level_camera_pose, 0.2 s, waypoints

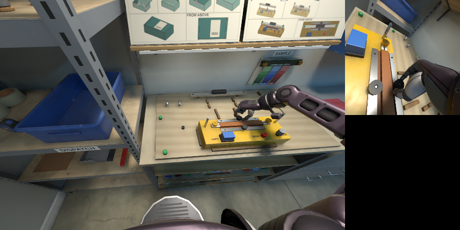R 337 444 374, 0 100 0, -81 0 58, 14, tips 15 20 104, 12 57 105, 6 38 58, -9 35 52, -18 34 47. Base. Camera 546, 0 75 66, 100 0 0
R584611344500600500419500558014t500500500i500500500m500500500r500500500l500500500 B500500500

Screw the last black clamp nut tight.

R584611344500600500419500558018t493498500i506501500
